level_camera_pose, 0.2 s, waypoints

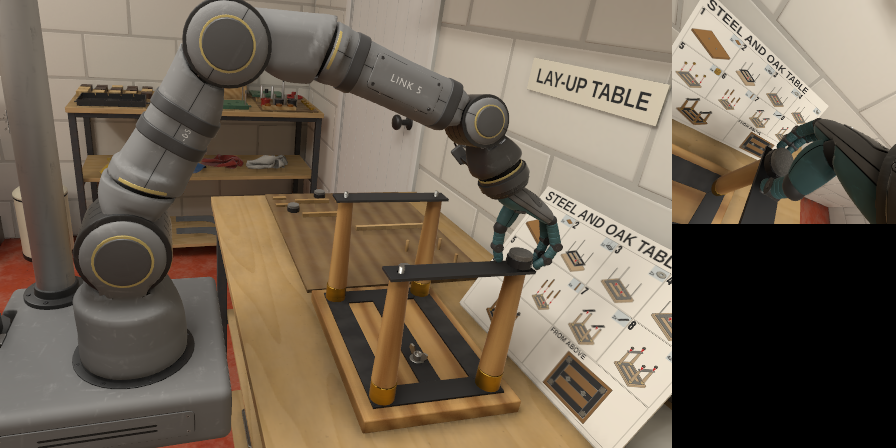R 289 313 649, -2 100 0, 100 2 -1, 41, tips 13 12 105, 20 66 105, 5 66 105. Base. Camera 571, 4 40 92, 100 -9 0
R572578412498600500600502499041t500500500i500500500m500500500 B500500500

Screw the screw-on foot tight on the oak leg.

R573578412500600500583500555041t501500500
